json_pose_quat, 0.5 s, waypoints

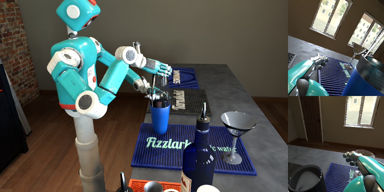R 378 -80 331, 12 76 -63, 99 -16 0, 63, tips 10 -24 69, 14 87 70, 3 88 71, -8 88 68, -20 83 55. L 370 61 143, 15 -97 -17, -99 -16 1, 63, tips 10 24 69, 14 -87 70, 3 -88 71, -8 -88 68, -21 -83 54. Camera 437 -895 595, -12 90 -42, 99 13 -2
{"right": {"position": [0.378, -0.080, 0.331], "rotation": [0.279, -0.688, -0.585, -0.325], "gripper": 0.063, "thumb": [0.010, -0.024, 0.069], "index": [0.014, 0.087, 0.070], "middle": [0.003, 0.088, 0.071], "ring": [-0.008, 0.088, 0.068], "little": [-0.020, 0.083, 0.055]}, "left": {"position": [0.370, 0.061, 0.143], "rotation": [0.420, 0.583, -0.496, 0.488], "gripper": 0.063, "thumb": [0.010, 0.024, 0.069], "index": [0.014, -0.087, 0.070], "middle": [0.003, -0.088, 0.071], "ring": [-0.008, -0.088, 0.068], "little": [-0.021, -0.083, 0.054]}}

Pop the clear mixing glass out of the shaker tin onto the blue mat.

{"right": {"position": [0.385, -0.059, 0.314], "thumb": [0.010, -0.020, 0.074], "index": [0.014, 0.082, 0.075], "middle": [0.002, 0.082, 0.075], "ring": [-0.008, 0.082, 0.073], "little": [-0.019, 0.078, 0.059]}, "left": {"position": [0.377, 0.029, 0.141], "thumb": [0.010, 0.025, 0.069], "index": [0.014, -0.088, 0.070], "middle": [0.003, -0.087, 0.071], "little": [-0.021, -0.084, 0.054]}}
